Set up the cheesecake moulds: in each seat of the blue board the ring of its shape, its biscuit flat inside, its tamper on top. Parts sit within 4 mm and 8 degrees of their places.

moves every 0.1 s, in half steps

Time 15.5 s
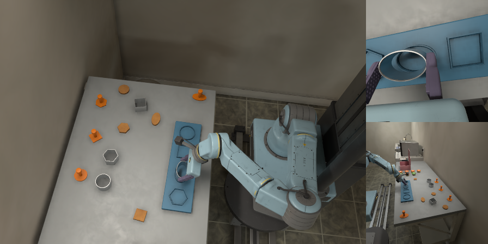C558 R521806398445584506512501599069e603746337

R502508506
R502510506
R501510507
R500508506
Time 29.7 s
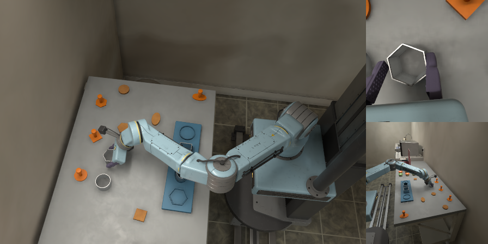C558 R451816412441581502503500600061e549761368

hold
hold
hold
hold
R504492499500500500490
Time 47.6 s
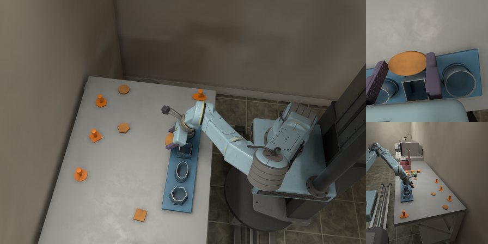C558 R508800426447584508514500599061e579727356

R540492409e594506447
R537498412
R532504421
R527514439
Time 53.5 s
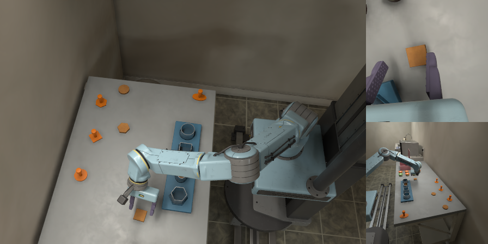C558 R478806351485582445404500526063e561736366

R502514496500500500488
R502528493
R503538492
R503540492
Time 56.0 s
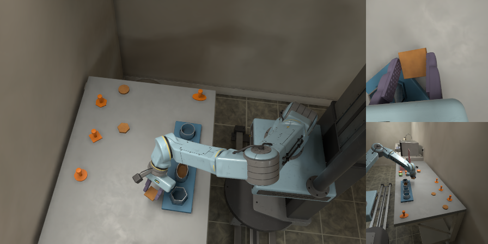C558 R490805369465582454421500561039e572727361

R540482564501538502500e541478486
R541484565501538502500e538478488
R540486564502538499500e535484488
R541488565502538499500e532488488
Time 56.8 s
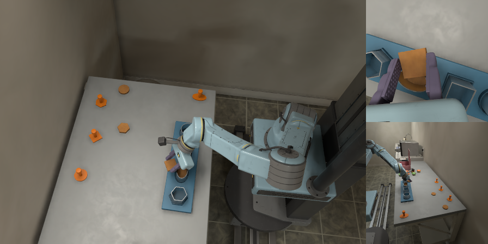C558 R509800397446582481468500595039e587721356

R544496562500538500500e521504487
R543498561500538500500
R541500559501538502500
R541504559501538502500
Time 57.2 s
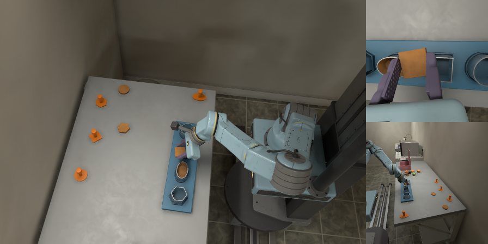C558 R518799411442582498496500600039e590722354

R538508549500532500500
R530514540502526499500
R517520525502516499500
R508522512500506500500
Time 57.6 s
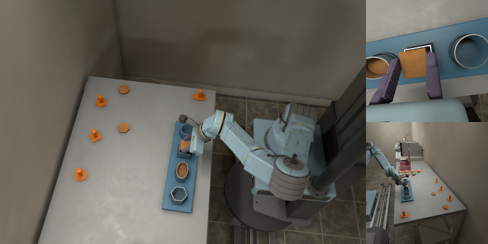C558 R523802418443582507512500599039e590725351

R504514505500502500500
hold
hold
hold
R499504498
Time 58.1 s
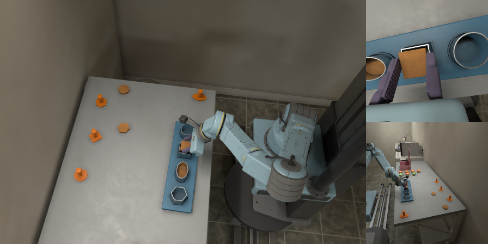C558 R523804419443582508513500599039e589727351

R497508500
R497510500
R500508500
R500506500
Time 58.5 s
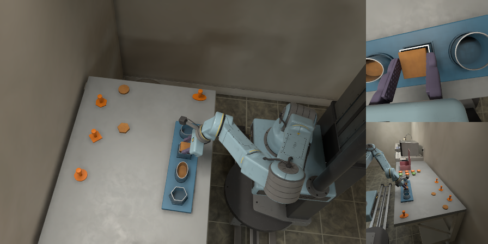C558 R523806418443582508513500599039e588729350

R500506500
hold
hold
hold
R500502500500500500510
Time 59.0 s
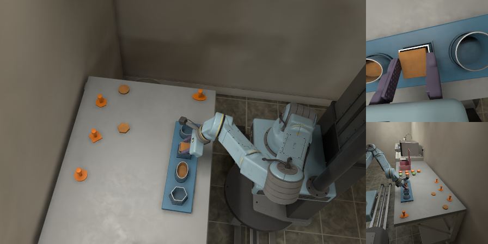C558 R523807418443582508513500599039e587730350

hold
R501498502
R501494504
hold
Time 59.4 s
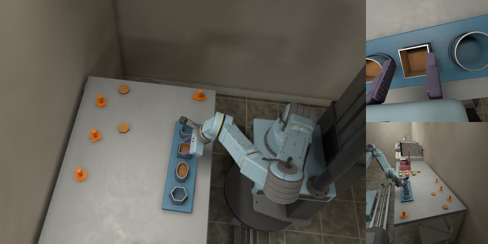C558 R523806419443582508513500599049e587729350

R498498501500500500492
hold
hold
hold
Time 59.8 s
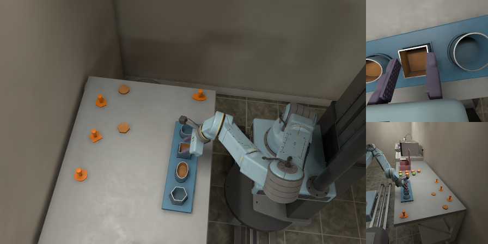C558 R523806419443582508513500599041e587729351

hold
hold
R493490504500498500514
R479482510
R453482522
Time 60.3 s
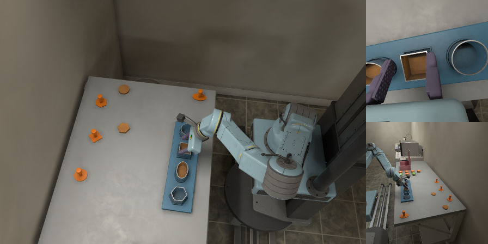C558 R520803420443582507512500599054e586727352

R428486533
R414492541e428508542
R408494543500498500500e423514546
R405498543e425518547
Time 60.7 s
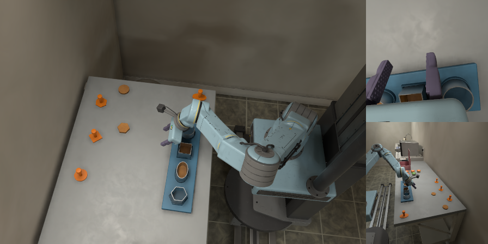C558 R500802429443582507511500599055e571728361

R406502545500498500500e429522549
R408502543e431526552
R408506543500498500500e434530552
R409508542e437534552
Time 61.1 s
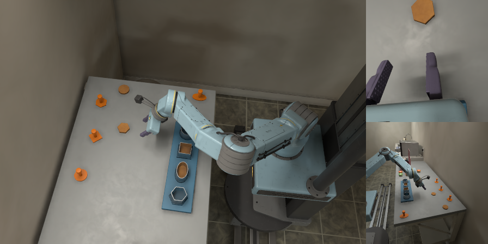C558 R480803439443582506510500599055e556733372

R412510540498498501500e441536554
R427512532
R443516526501498502500
R462516517501498502500
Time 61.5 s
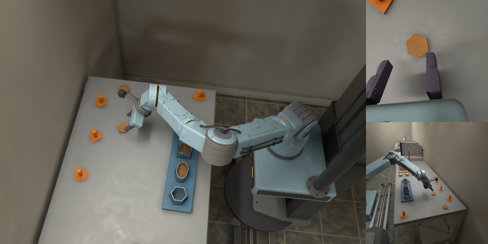C558 R465806446443582505509500600055e545741382

R478514508
R491508502
hold
hold
hold
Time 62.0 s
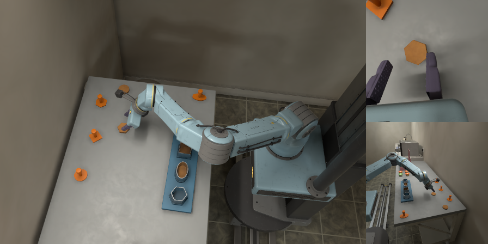C558 R463807446443582505509500600055e543743384

R494512500
R489524499
R483534499
R486536499
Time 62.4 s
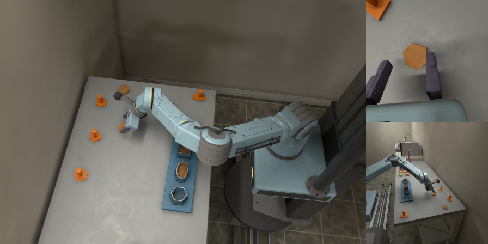C558 R461811446443582505509500600055e542746385

R492536499500502500500
R497528497e495526494
R500518497
R500512497
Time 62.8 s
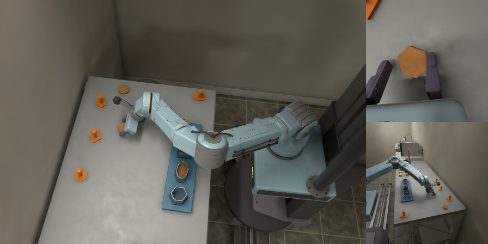C558 R460818446443582506510500599055e540752385

hold
hold
hold
R500500500500500500484
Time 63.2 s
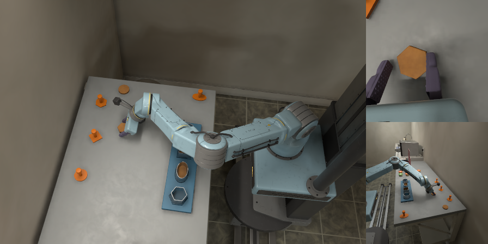C558 R460818446443582506510500600055e540752384

hold
hold
hold
R500500500500500500493
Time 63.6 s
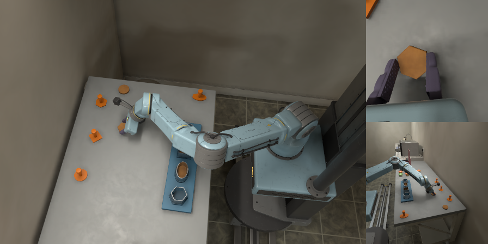C558 R460818446443582506510500600043e540752384

hold
R500492497
R503476495
R518460479
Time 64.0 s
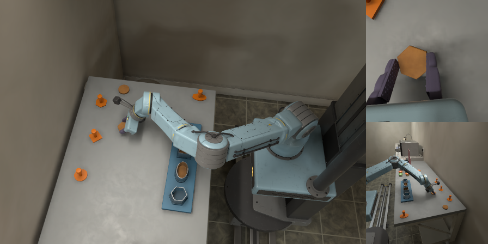C558 R460816445443582506510500600043e541750384

R540454452
R554458429e560460432
R562466419e569468424
R567472415500502500500
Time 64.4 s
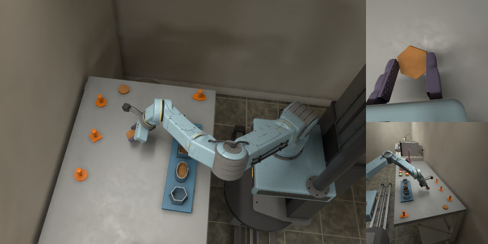C558 R473807429442582506510500600043e553742371

R568476414
R568482414
R570486413500502500500
R570486410e595490435
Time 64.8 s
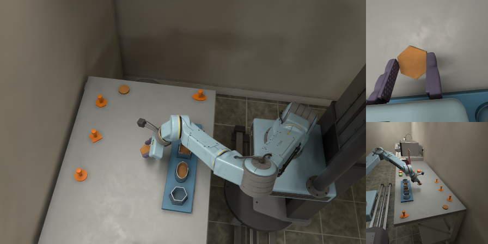C558 R488803410442581506511500599043e571736356

R568488411e599494440
R568492414e600496447
R568492411500502500500e605498453
R568494411e605504459
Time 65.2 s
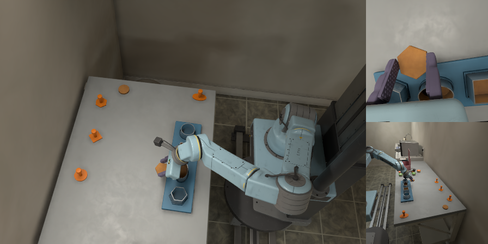C558 R502801393442581507512500599043e594735344

R567498415e604508464
R562502422
R553504433500502500500
R536510453
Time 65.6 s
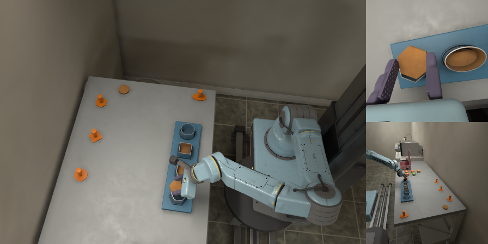C558 R515801376443581507513500599043e615737338

R517518474
R506518489
hold
hold
hold
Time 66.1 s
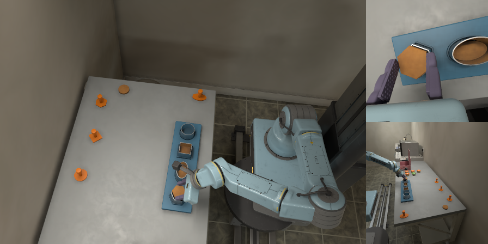C558 R518804373443582508513500599043e618740337

R500502500
R502504499
R502508499500498500500
R502508499
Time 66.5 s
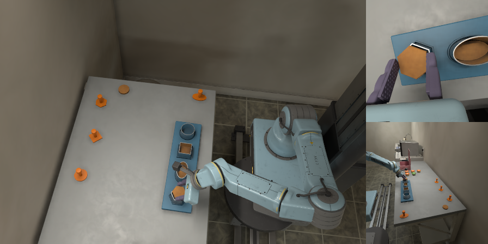C558 R518805373443582507512500599043e618740336

R502508499
R502510499
R500510500
R500510500
